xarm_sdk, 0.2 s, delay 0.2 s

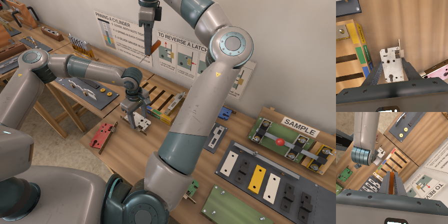R 615 -185 1163, -1 10 -99, 100 0 -1, 15. L 478 -125 858, -5 3 -100, -83 56 6, 69. Base. Camera -2 -299 1537, 62 4 -78, 5 -100 -1
right.set_servo_cartesian([614.7, -185.2, 1162.9, -179.5, -5.8, 90.1])
right.set_gripper_position(98)
left.set_servo_cartesian([477.8, -125.4, 857.8, 176.8, -0.2, -124.2])
left.set_gripper_position(456)
base.move(0.0, 0.0, 0.0)

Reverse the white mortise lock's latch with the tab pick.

right.set_servo_cartesian([614.6, -185.2, 1163.0, -179.5, -5.7, 90.1])
right.set_gripper_position(2)
left.set_servo_cartesian([478.2, -117.5, 903.1, 177.8, -1.2, -118.5])
left.set_gripper_position(389)
